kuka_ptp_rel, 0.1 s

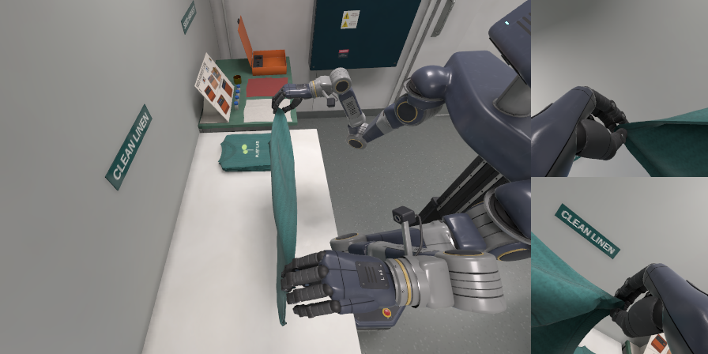R joints 58 37 -30 122 37 -78 0, 512 -332 477, 57 0 -82, 82 0 57, 0, tips 17 45 122, 20 61 126, 4 59 125, -13 53 122, -28 55 109. L joints 0 65 33 120 11 -103 -29, 513 318 626, 74 0 -67, -67 0 -74, 0, tips 15 -48 121, 23 -58 125, 4 -57 124, -13 -52 122, -28 -54 110. Torso joints 743. Base. Camera 539 427 1030, 4 -62 -78, -100 1 -5

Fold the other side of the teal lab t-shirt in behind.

R: PTP_REL {A1 0.15, A2 0.00, A3 0.13, A4 -0.07, A5 0.24, A6 -0.01, A7 -0.21}
L: PTP_REL {A1 0.25, A2 0.09, A3 0.15, A4 -0.13, A5 0.22, A6 -0.09, A7 -0.13}
L: GRIP(0.3)
